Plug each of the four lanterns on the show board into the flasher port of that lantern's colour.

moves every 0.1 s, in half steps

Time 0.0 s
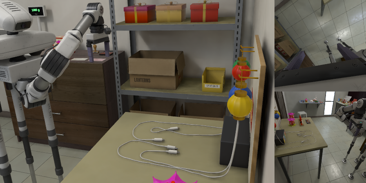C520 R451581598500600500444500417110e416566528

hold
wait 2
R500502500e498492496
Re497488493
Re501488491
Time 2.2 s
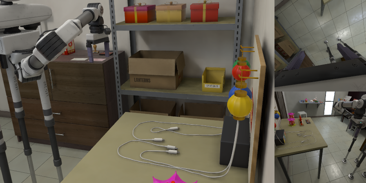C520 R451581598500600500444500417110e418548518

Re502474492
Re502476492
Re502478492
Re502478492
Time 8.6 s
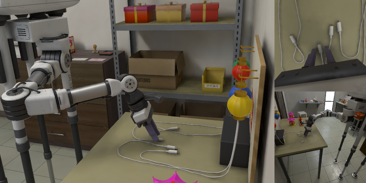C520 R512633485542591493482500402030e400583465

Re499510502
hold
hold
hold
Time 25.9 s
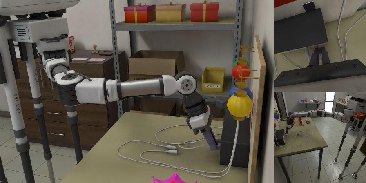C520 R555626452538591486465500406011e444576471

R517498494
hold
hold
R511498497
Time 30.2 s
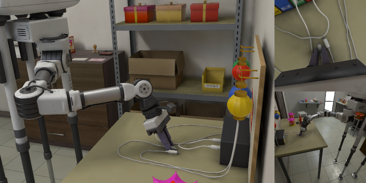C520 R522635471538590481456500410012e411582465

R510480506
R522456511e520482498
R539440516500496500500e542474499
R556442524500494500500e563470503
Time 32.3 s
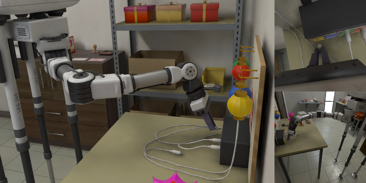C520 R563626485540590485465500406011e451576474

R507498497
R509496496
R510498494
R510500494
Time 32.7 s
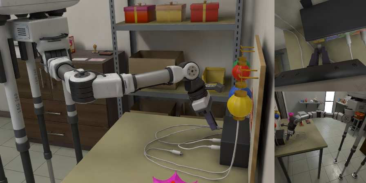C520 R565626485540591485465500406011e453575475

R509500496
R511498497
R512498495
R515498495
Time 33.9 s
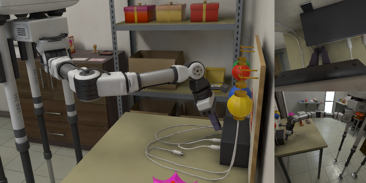C520 R567626484537592486465500406011e457575477

R504498498497500493519
hold
hold
hold
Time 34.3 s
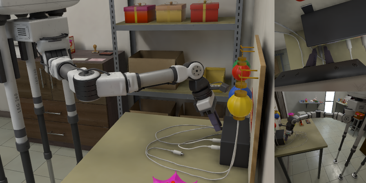C520 R568625484539591485465500406030e456575477

R500502500
hold
hold
hold
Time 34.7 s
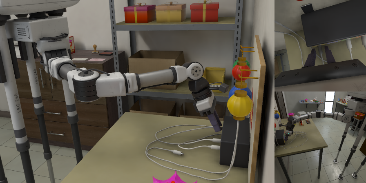C520 R568626484540591485465500406030e455575477

R487480502e490500494
R469462500500502500500e474488485
R443460490500508500500e453486474
R423472477500512500500e433488467
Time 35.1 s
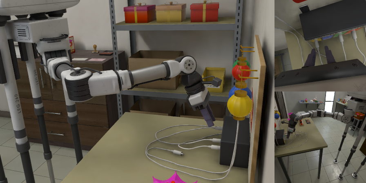C520 R559619482540590484462500408030e450573474

R413492467502514501500
R410508460502514501500
R409516458502516501500
R412514457499516502500
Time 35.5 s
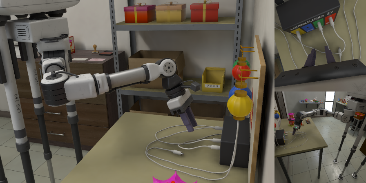C520 R543620475538590481453501412030e433573467

R413514458499514502500
R417514460500514500500e423512489
R429512467502512501500e434514493
R447508476
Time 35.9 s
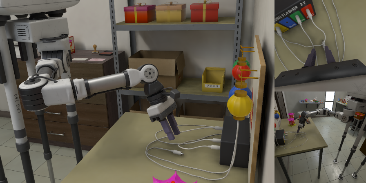C520 R524622466535591477444500417030e416575464

R472506488
R490502497500502500500
hold
hold
hold
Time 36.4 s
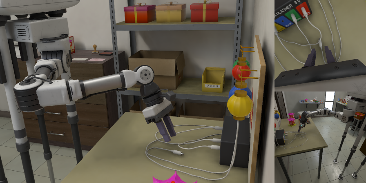C520 R522623466535591476444500417030e412576464

R508520495
R515538490
R519550488499502502500
R519548488
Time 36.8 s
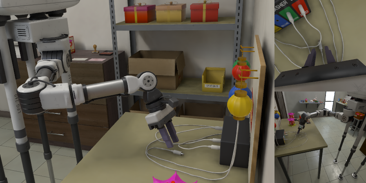C520 R525629464535591476443500418030e415578464

R515540490500502500500
R510528492
R505514496
hold
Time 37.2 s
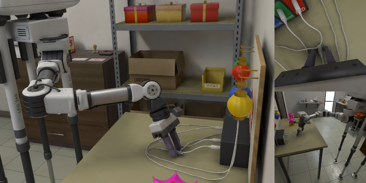C520 R527635462534591476442500418030e417581465

hold
R502502501500500500470
hold
hold
hold
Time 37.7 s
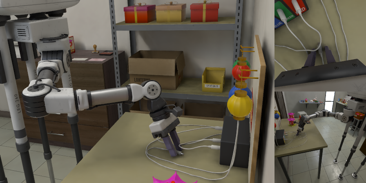C520 R527635462534591475442499418031e417581465

hold
R502502501
hold
hold
hold
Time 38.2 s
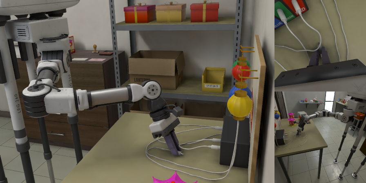C520 R527635462534591475442499418011e417581465

hold
R510478503501498498500
R520454510501494498500e514482499
R538438518500488500500e538474502
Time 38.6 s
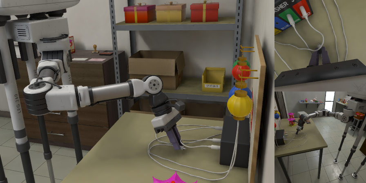C520 R530629464535591477445500417011e418579465

R557440529500482500500e557474506
R577458539500480500500
R587478542498480499500
R589500539498480499500
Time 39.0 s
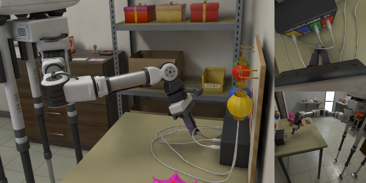C520 R546622472538591482457500410011e432575467

R585512529500480500500
R570520516501486498500
R547520507
R524514503
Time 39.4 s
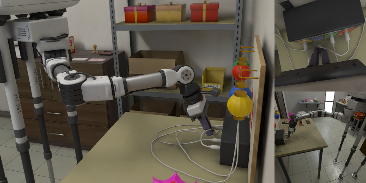C520 R558625475540591486465500406011e445576472

hold
hold
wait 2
R501500498
R507498497
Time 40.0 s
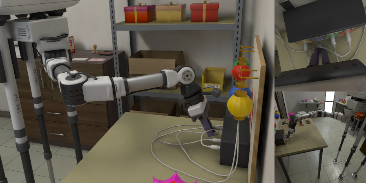C520 R559626475540591485465500406011e446576472

R509498496
R511498497
R509500496
R509500496
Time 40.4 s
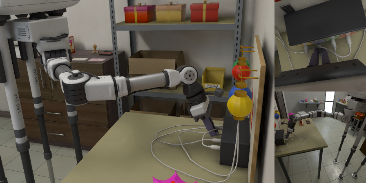C520 R561626474540591485465500406011e448576473

R509500496
R511500497
R512500495
R515500495
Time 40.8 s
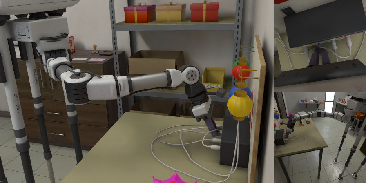C520 R562626474539591486465500406011e450576474

R516500493
R520500491
R522500490
R525500489
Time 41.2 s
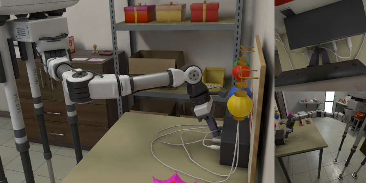C520 R563626473538592486465500406011e451575475

R522500490
hold
hold
hold
R512500495
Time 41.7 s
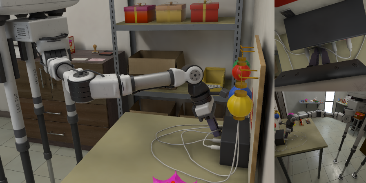C520 R564626473537592487465500406011e452575475

R505500499497500493519
R504500498
hold
hold
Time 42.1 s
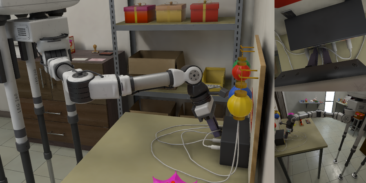C520 R564626473539591486465500406024e451575474

hold
hold
hold
hold
hold
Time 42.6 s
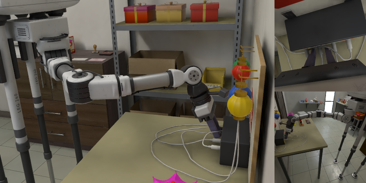C520 R564626473540591485465500406030e451575474

hold
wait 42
R488474505e491498495
R473448510e475482487
R456428516
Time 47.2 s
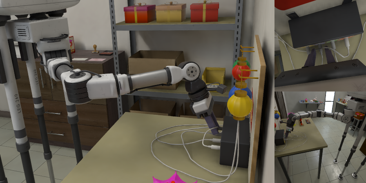C520 R562621474540591485465500406030e449574473

R443422522
R431430526
R424440527
R429454525
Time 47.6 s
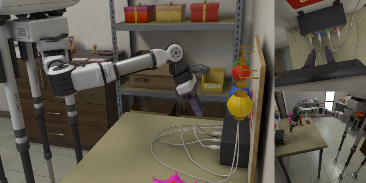C520 R548606479540590485465500406030e437566468

R447466519
R470484512
hold
R500500500
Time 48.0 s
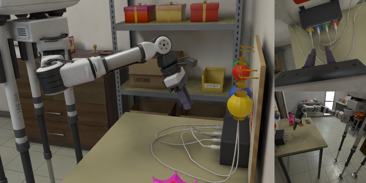C520 R541601482540590485465500406030e431564467

hold
hold
hold
hold
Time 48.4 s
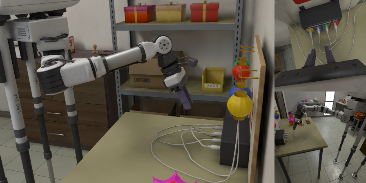C520 R541601481540591485465500406030e432564467

hold
hold
hold
hold
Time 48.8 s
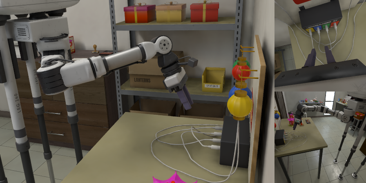C520 R541601481540591485465500406030e432564467

done
